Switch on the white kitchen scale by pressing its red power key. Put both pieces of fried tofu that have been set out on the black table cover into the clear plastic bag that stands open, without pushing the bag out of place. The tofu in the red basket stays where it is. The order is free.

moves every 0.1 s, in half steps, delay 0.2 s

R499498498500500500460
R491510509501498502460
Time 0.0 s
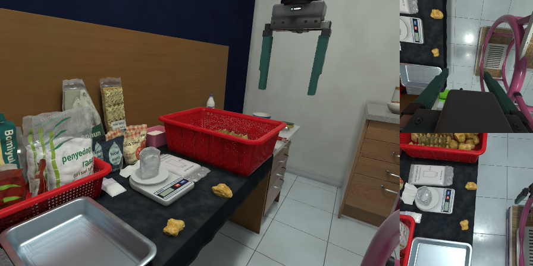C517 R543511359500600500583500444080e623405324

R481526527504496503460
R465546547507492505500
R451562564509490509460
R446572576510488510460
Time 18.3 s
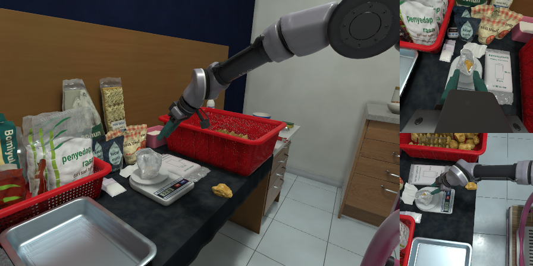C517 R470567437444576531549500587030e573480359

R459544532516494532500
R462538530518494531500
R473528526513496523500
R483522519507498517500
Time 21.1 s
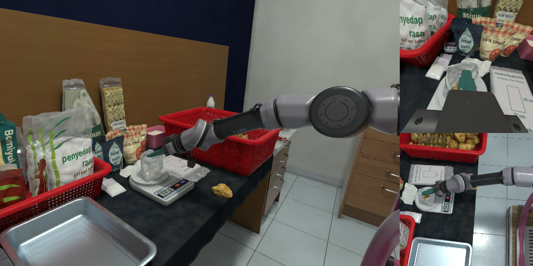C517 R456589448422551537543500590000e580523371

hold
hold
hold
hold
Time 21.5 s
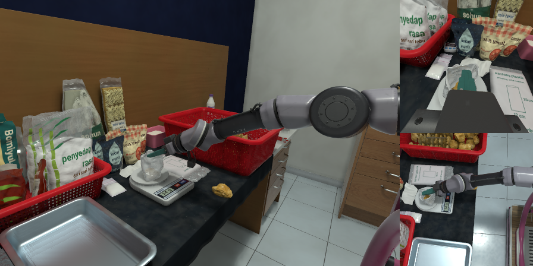C517 R456589448422551537543500590000e580523371

hold
hold
hold
hold
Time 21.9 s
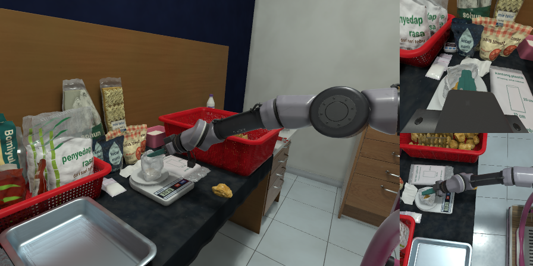C517 R456589448422551537543500590000e580523371

hold
hold
hold
hold
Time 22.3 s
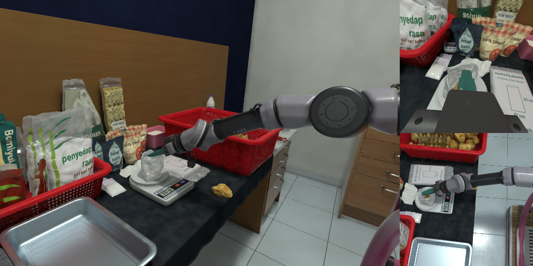C517 R456589448422551537543500590000e580523371

hold
hold
hold
hold
hold
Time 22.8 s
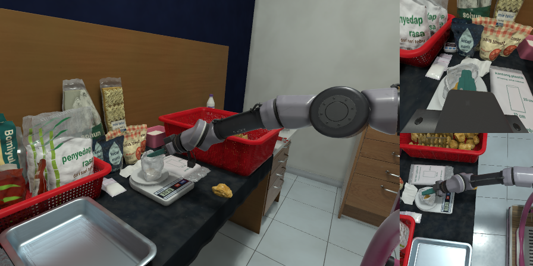C517 R456589448422551537543500590000e580523371

hold
hold
hold
hold
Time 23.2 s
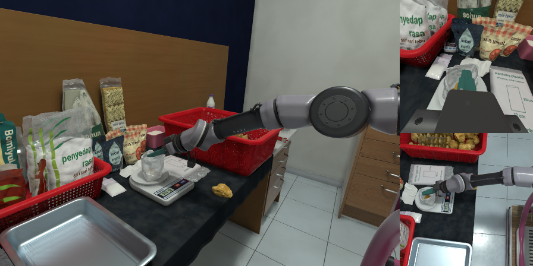C517 R456589448422551537543500590000e580523371

hold
hold
hold
hold
hold
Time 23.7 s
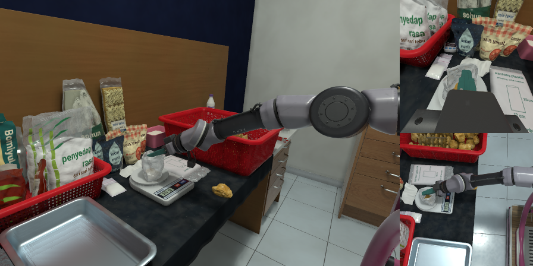C517 R456589448422551537543500590000e580523371

hold
hold
hold
hold
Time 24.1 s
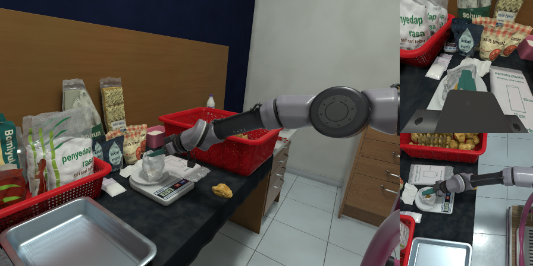C517 R456589448422551537543500590000e580523371

hold
hold
hold
hold
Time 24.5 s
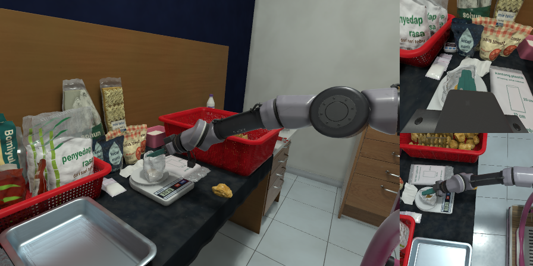C517 R456589448422551537543500590000e580523371

R503482498
R503466498
R504458495
R507462492499500498500
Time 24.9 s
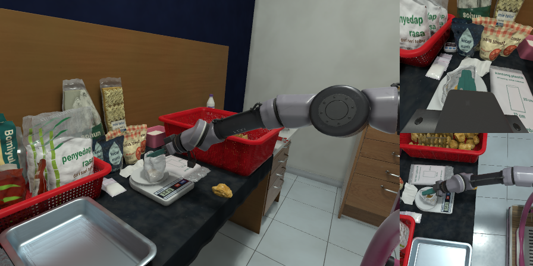C517 R457587448422551537543500590000e581517374

R511462487496500493500
R519464480492502486500
R533462473488502475500
R546456467483504466500
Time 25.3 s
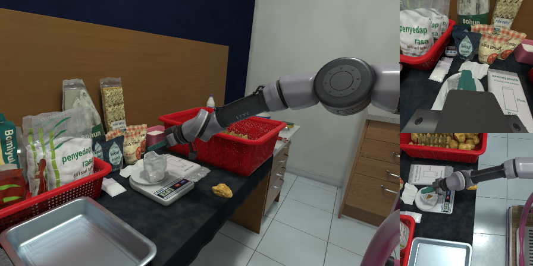C517 R458580446424554536543501590000e580502374

R551450464481506462500
R552452466482506464500
R542462472486506471500
R529474479490504478500
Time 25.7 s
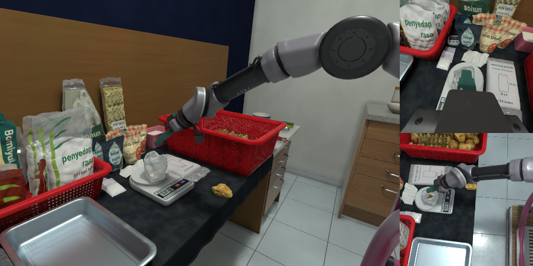C517 R467571439440574531546501589000e573483361

R513486486
R506496494498500497500
R503500496499500498500
hold
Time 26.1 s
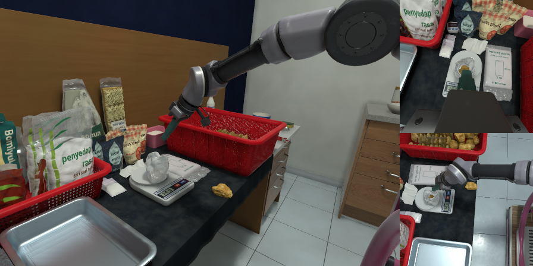C517 R472566436451583527548500588000e572481358

hold
R501498497
hold
hold
R498498497
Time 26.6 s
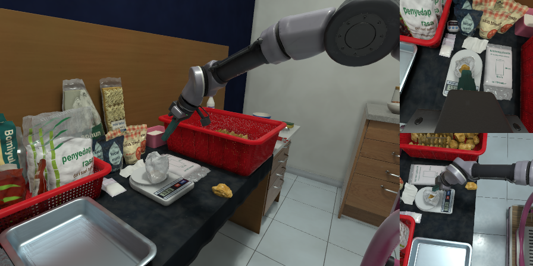C517 R472567436451583527548500588000e572481358

hold
hold
hold
hold
hold
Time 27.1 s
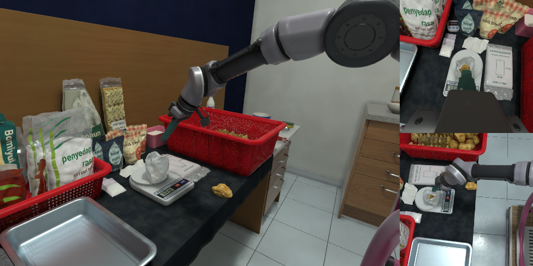C517 R472567436451583527548500588000e572481357

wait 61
R514520488503502505520
R526548476507506512500
R533576468510510517500
R534594467512510518500
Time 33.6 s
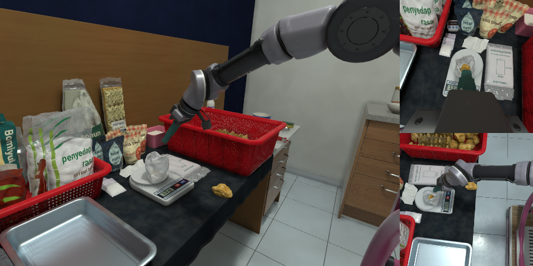C517 R475572434448580530550500587000e573477357

R522608478513508520500
R502610492513508520500
R488588507512506516500
R479560512509502511500
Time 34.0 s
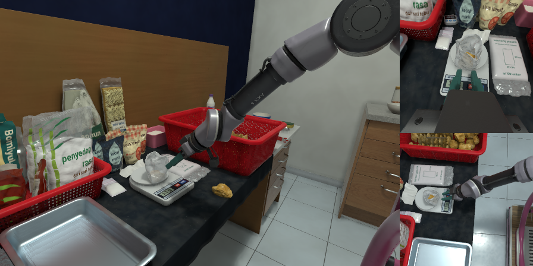C517 R479595429440569540556500583020e580484371

R480532518504502507500
R479510516
R482498512
R485496511
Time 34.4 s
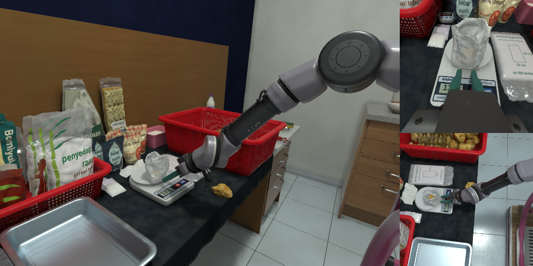C517 R474604433437564544557500582020e580498373

R488498511
R488496511
R488496511
R489496509
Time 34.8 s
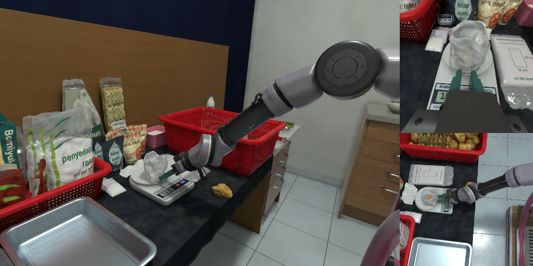C517 R471604435437564544557500582020e577502370

R507492496
R524482482
R530460481498498497500
R523440480495496491500
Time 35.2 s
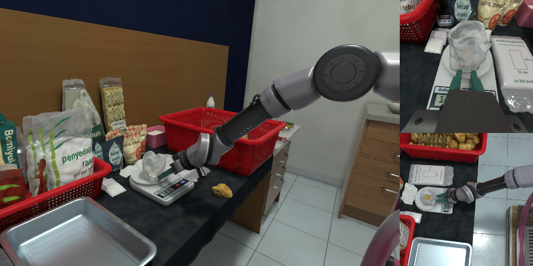C517 R473602435437564544557500582020e578499372

R516412488492494486500
R509392495488492484500
R491380509487490480500
R478388522486490478500
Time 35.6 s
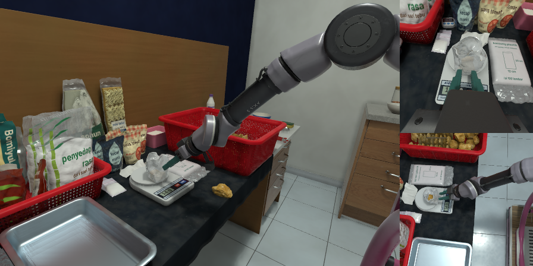C517 R476585433441572537554500584020e577480365

R471412521488492479500
R478442519491496484500
R486470508496498493500
hold
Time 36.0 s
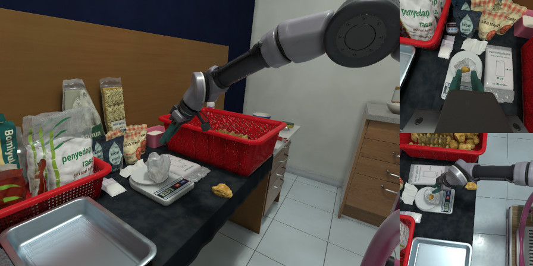C517 R471567438450582527549500587020e572485358

hold
R502498499500500500500
hold
hold
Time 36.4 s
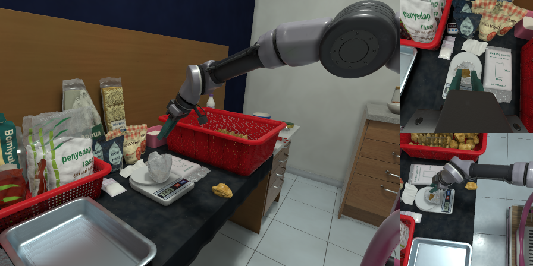C517 R470566438451583527548500588020e572486359

R501496497
hold
hold
R502496499
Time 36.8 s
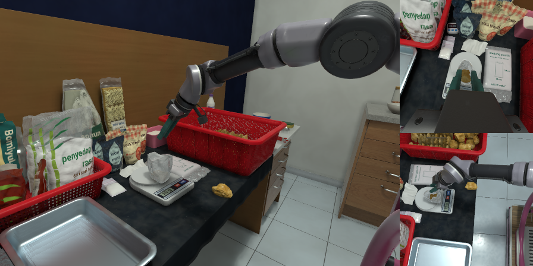C517 R470565438451583527548500588020e572486359

hold
hold
hold
hold
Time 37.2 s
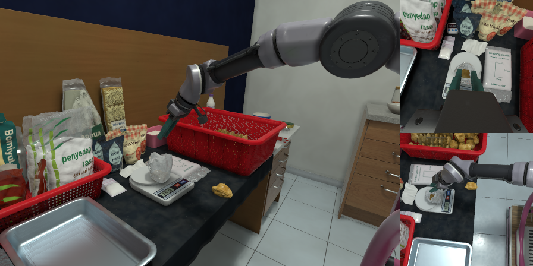C517 R470565438451583527548500588020e572486359

hold
hold
hold
hold
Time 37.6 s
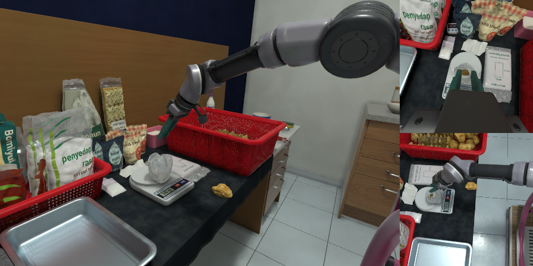C517 R470565438451583527548500588020e572486359

hold
hold
hold
hold
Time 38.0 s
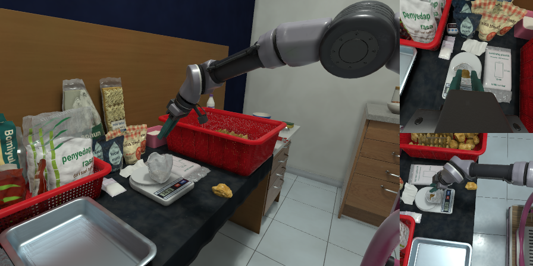C517 R470565438451583527548500588020e572486359

hold
hold
hold
hold
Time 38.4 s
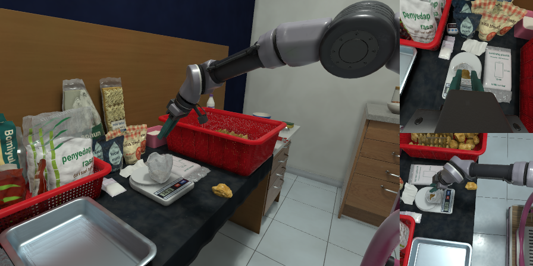C517 R470565438451583527548500588020e572486359

hold
R516498496513486499540
R531498494529470498540
R545498491541456495540
R552504491550446495540
R551504490555442492520
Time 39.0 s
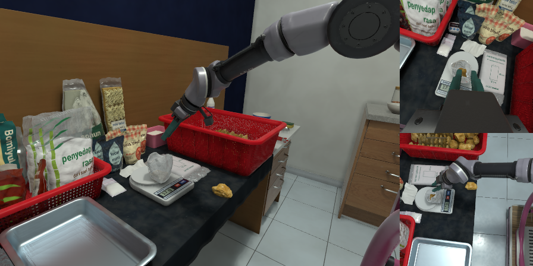C517 R476566438446578532530483594050e575473359

R544500489560444489500
R540500489563446490500
R543502490563448490500
R545508491564452487500
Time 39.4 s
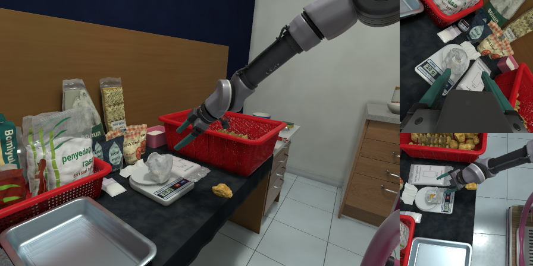C517 R486567436436567539490442581070e591462374

R546512488566454486500
R549518489567456485500
R550520491570460486500
R549526489571464483500
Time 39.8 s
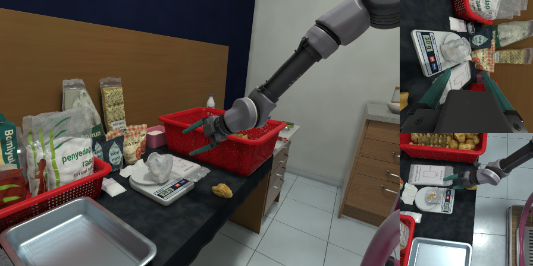C517 R496570434428553545461415536070e599461381

R551530490574468481500
R551532490574472481500
R550534491574474481500
R550540491575478479500
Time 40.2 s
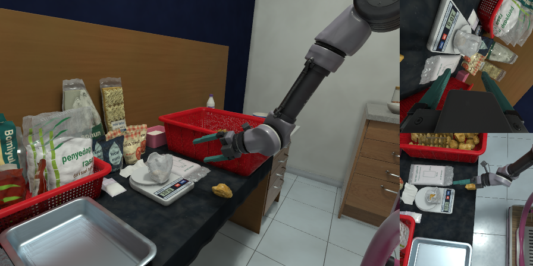C517 R507577432422537550447418477070e593466378

R551544490577482478500
R547540490579484477500
R545540491578486479500
R554554486571492488500
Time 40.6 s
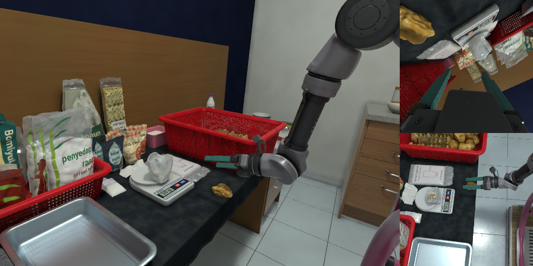C517 R518586430418520554443455431070e585479376

R567572485562500495500
R561564486546502500500
R544546489531500501500
R522522494516500500500
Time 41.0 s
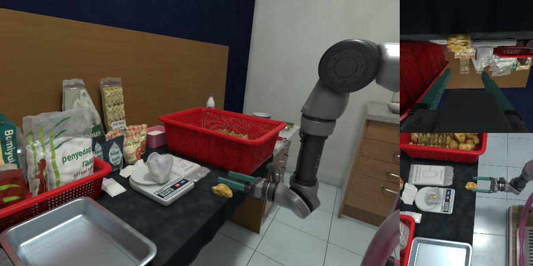C517 R530600428417501556444494418070e585503380

hold
hold
hold
hold
hold
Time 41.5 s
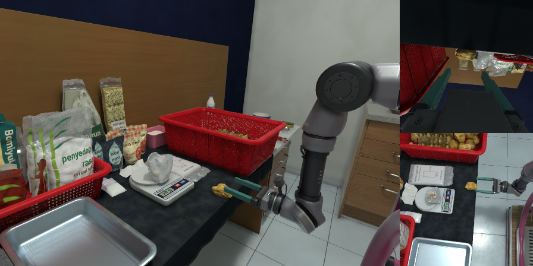C517 R533603427417497556444500417070e587508381

R500498500
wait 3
R497514506504500507496
R492528511508500514500
R493532513510500513500
R491528509507498508500
